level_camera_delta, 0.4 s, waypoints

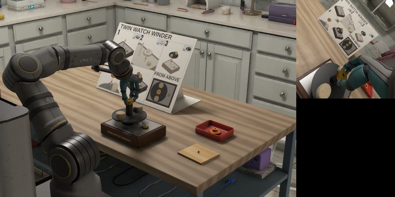R -61 605 1519, -1 100 -1, 56 2 83, 24, tips 12 21 104, 20 58 105, 5 57 105. Base. Camera 732, 0 37 93, 100 0 0

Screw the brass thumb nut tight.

R498500502500617498485t504520494i499490497m499491497 B500500500
